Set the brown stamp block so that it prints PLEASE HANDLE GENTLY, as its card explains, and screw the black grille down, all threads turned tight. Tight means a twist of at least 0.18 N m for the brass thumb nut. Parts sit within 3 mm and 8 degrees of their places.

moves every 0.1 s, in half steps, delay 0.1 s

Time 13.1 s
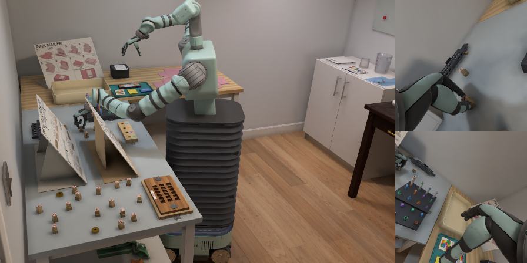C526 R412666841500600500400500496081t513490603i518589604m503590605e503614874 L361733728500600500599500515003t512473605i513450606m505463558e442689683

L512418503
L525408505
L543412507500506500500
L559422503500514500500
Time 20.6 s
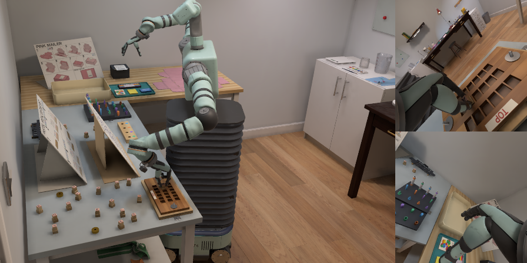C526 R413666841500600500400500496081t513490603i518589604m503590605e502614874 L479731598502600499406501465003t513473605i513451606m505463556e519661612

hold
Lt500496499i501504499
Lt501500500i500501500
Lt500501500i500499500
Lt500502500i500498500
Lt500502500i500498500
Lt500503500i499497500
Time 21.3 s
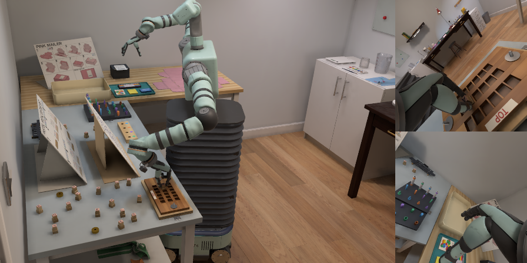C526 R412666841500600500400500496081t513490603i518589604m503590605e502614874 L479731598502600499406501465006t513475606i513449606m505463556e519662612

Lt500504499i499495499m500500502
Lt500502499
Lt500500499i500498499
Lm500500502
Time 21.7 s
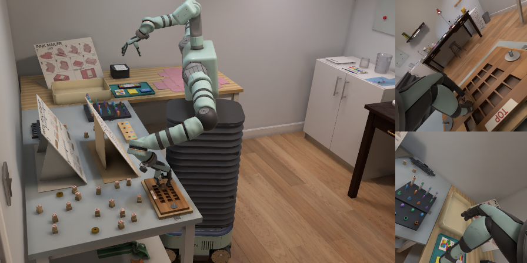C526 R412666841500600500400500496081t513490603i518589604m503590605e502614874 L479731598502600499406501465011t513478605i513445605m505463558e519662612

L500482504
L499456506500496500500m500500502
L487448526500486500500m500500502e497456492
L469462560500472500500m500500502
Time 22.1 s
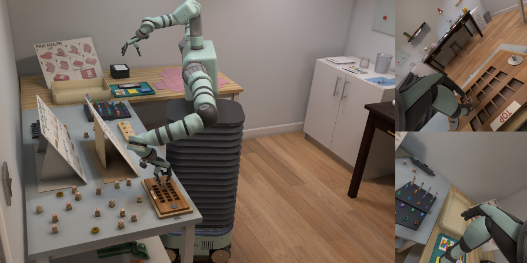C526 R412666840500600500400500496081t513490603i518589604m503590605e502614874 L478725600502600499407501463011t513477604i513444605m505463560e519657611

L455478582500460500500m500500502
L450490588500456500500m500500502
L450496590502456502500
L450496590502454502500
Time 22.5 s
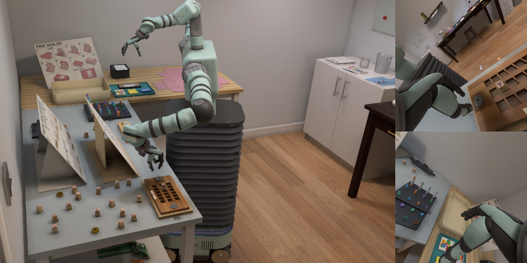C526 R412666841500600500400500497081t513490603i518589604m503590605e502614874 L468722617502600498422501438010t513477604i513444605m505464562e515653610

L450496590500454502500e486532504
L450498592500454502500e485540506
L450498592502454504500e483536506
L450498592502454504500e481534506
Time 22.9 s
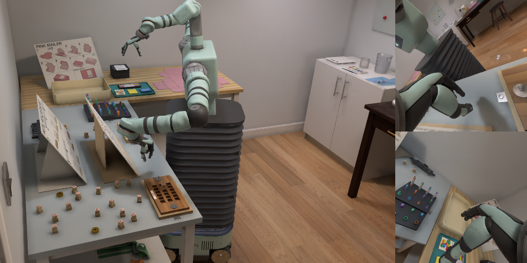C526 R413666841500600500400500497081t513490603i518589604m503590605e502614874 L457722637502600498447500415010t513477604i513444605m505464562e510658610

L448496590502454502500e479540508
L448496590502456502500
L448498592500456504500
L450498592500454504500
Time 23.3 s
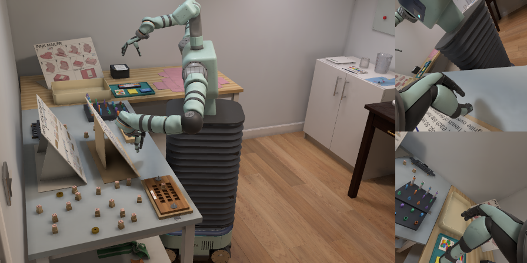C526 R412666841500600500400500497081t513490603i518589604m503590605e502614874 L446722657502600499478499402010t513477604i513444605m505464562e505666612

L450496592502454504500
L448496592502454504500
L448496592502454504500e457550529
L448496592500454504500e452552534
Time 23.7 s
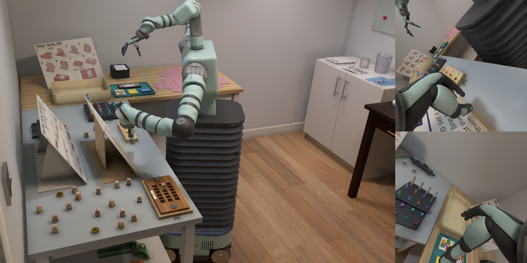C526 R412666841500600500400500497081t513490603i518589604m503590605e502614874 L434722677502600499513499401010t513477604i513444605m505464562e497675616

L448496590500454502500e446550538
L448496590502454502500e441550547
L444496589502456504500e438550555
L439496585500456504500e435548564
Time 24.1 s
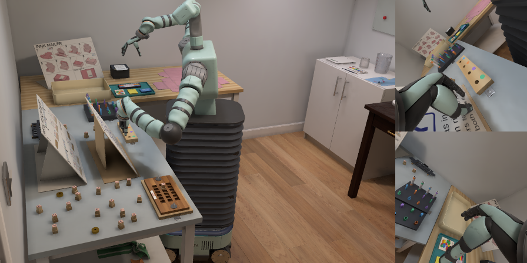C526 R412666841500600500400500497081t513490603i518589604m503590605e502614874 L422722696502600499546498411010t513477604i513444605m505464562e485685624

L435496582500454504500e432542572
L430496576500454504500e433538580
L426494573500456504500e435532586
L421494569500456504500
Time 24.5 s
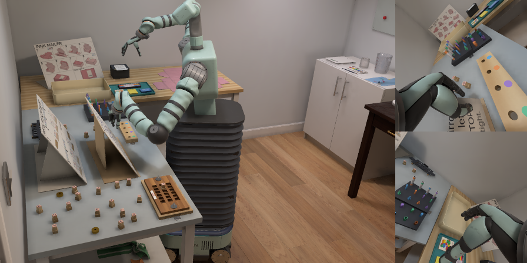C526 R412666841500600500400500497081t513490603i518589604m503590605e502614874 L407722713502600500573499431010t513477604i513444605m505464562e470694639

L419496564500456504500
L416496560500456504500
L418500560500458502500
L422506557498460502500
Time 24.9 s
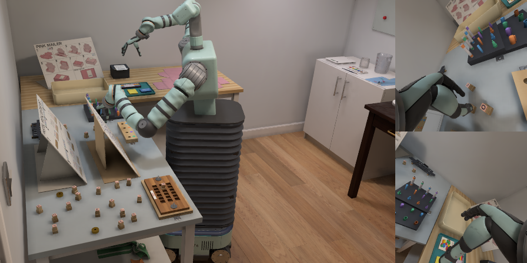C526 R412666841500600500400500497081t513490603i518589604m503590605e502614874 L389722727501600500591499458010t513477604i513444605m505464562e456697659

L439522543498468504500
L468542522500484504500
L491548507500494504500
L500540500
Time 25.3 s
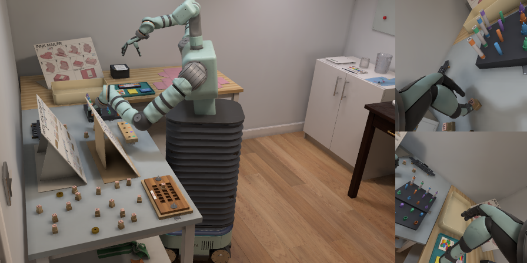C526 R412666841500600500400500496081t513490603i518589604m503590605e502614874 L378729735501600500597499476010t513477604i513444605m505464562e450696674

L502524498
hold
L502500500
L502498500
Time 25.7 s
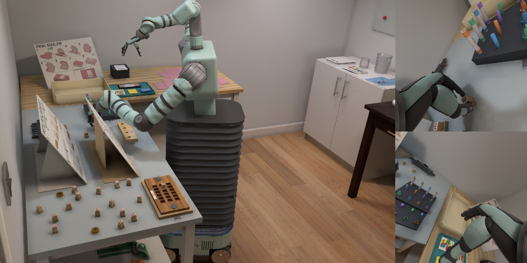C526 R412666841500600500400500497081t513490603i518589604m503590605e503614874 L378734735500600500597500476010t513477604i513444605m505464562e451698675

hold
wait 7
Lt500495500i500504500
hold
Li500504500
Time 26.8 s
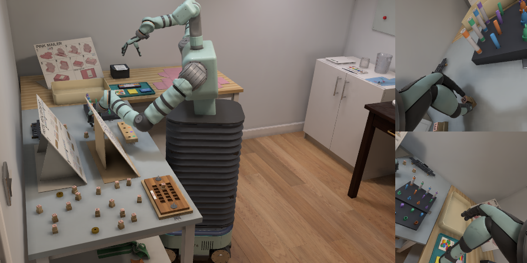C526 R412666841500600500400500496081t513490603i518589604m503590605e503614874 L378734735500600500597500476007t513475604i513446605m505464562e451698675

Lt500496500i501504500
Lt500499500i501504500
Lt500497499i500503499m500500499
Lt500495498i500504498m500500497
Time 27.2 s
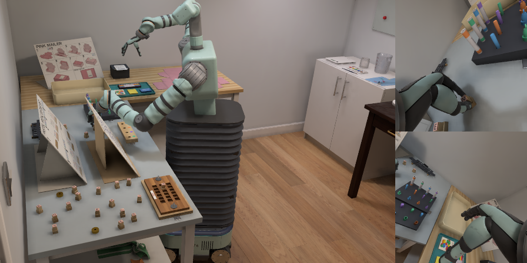C526 R412666841500600500400500496081t513490603i518589604m503590605e503614874 L378734735500600500597500476004t513473605i513449606m505464562e451698675

hold
Lt501493499i501505499m500500497e484482486
Lm500500497e464452466
Le451428459
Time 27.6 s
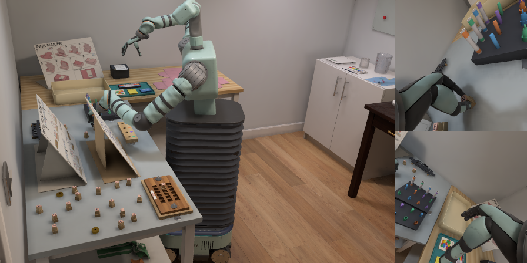C526 R412666841500600500400500496081t513490603i518589604m503590605e503614874 L378734735500600500597500476003t513472604i513449605m505463559e450696673

Le448416466
Lt500495498m500500498e447412476
Le450408488
Le456406501
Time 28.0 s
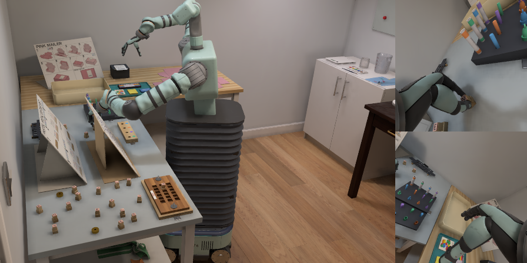C526 R412666841500600500400500496081t513490603i518589604m503590605e503614874 L378735735499600500597501476003t513472605i513449605m506463556e439679666

Le461406512
Le466408524
Le470410536
Le475414547
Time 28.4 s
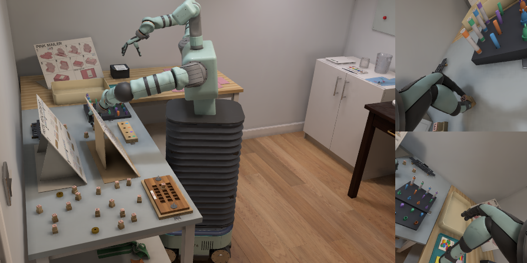C526 R412666841500600500400500497081t513490603i518589604m503590605e503614874 L378734735499600500597501476003t513472604i513449605m506463556e431659668

Le482420556
Le489426562
Le494434571
L502482498e499438563
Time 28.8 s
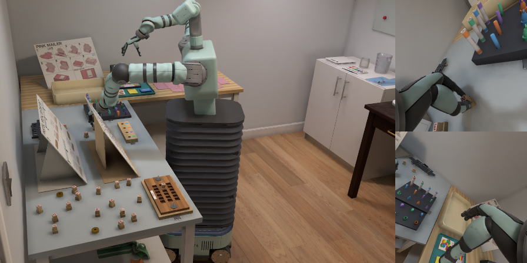C526 R412666841500600500400500497081t513490603i518589604m503590605e503614874 L378734735500600500597500476003t513472604i513449605m506463556e427642679

L502454498e504438534
L504424496e509426511
L505394493500502500500e518406500
L512378483500512500500
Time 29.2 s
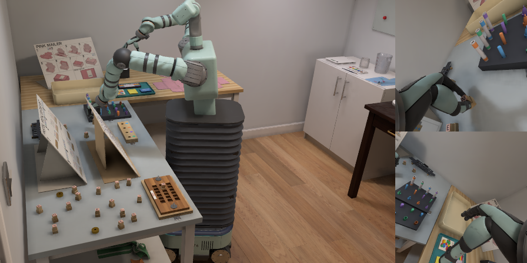C526 R412666841500600500400500496081t513490603i518589604m503590605e503614874 L378722735500600500597501476003t513472604i513449605m506463556e427627686

L528376463498528498500
L541386439498544498500
L553402417500558498500
L547424422502556500500e562418459
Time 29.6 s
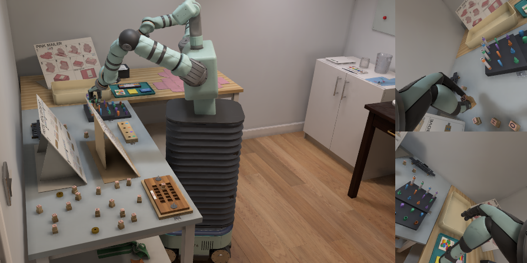C526 R412666841500600500400500496081t513490603i518589604m503590605e503614874 L384697725499600500588501453003t513472604i513449605m506463556e436603676

L532454448502540500500
L520478467498526496500e521476494
L515486474498520496500e514492480
L514484468498518496500e514498466
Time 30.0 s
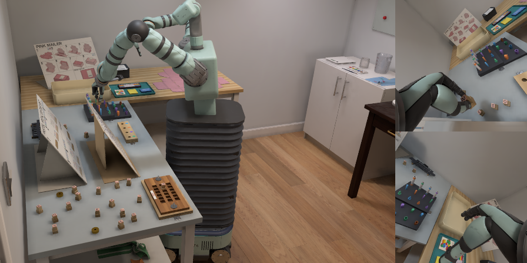C526 R413666841500600500400500497081t513490603i518589604m503590605e503614874 L390688715499600501572501431003t513472604i513449605m506463556e446592668

L513482468498518500500t501494499
L513482470500518500500
L513482472500518500500
L511480475500518500500
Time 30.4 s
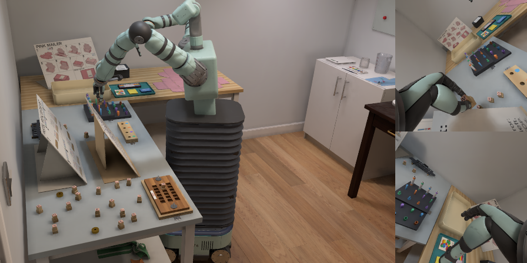C526 R412666841500600500400500496081t513490603i518589604m503590605e503614874 L392685708500600500562500422003t513472605i513449605m506463556e450591660

L511466454500534500500
L513444416500560500500e536534409
L503432389500574500500e533558400
L490434376500574498500e510568428
